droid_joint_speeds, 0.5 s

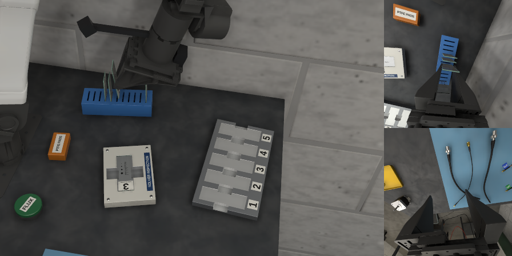R joints 1 29 70 85 90 1, 398 -295 116, -7 -1 -100, 0 100 -1, 75. L joints -30 16 104 78 100 -19, 233 450 75, -33 1 -94, -16 99 7, 25. Camera 443 -246 711, -7 69 -73, 99 15 5

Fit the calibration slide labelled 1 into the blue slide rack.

[0.00, 0.00, 0.00, 0.00, 0.00, 0.00, 0.00, 0.04, 0.18, -0.11, 0.12, 0.05, 0.06, 0.70]
